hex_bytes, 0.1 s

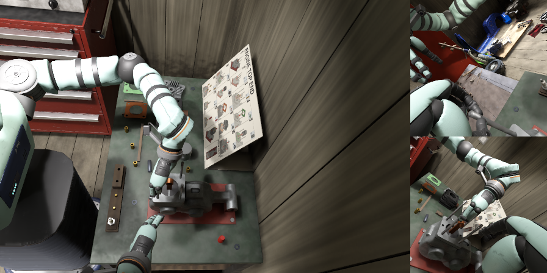R -41 715 146, 7 98 20, 35 -21 91, 81, tips 13 -10 103, 18 89 104, 3 90 105. L -31 780 297, -1 100 -3, 24 3 97, 0, tips 14 -32 90, 16 -48 92, 5 -37 53. Base. Camera 1797, 11 85 52, 99 -13 0

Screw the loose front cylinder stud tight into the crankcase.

8008008008008008000008008008008008008008008008007F88048007F47E4548FFF8088117FF8007ED800800800800800800800
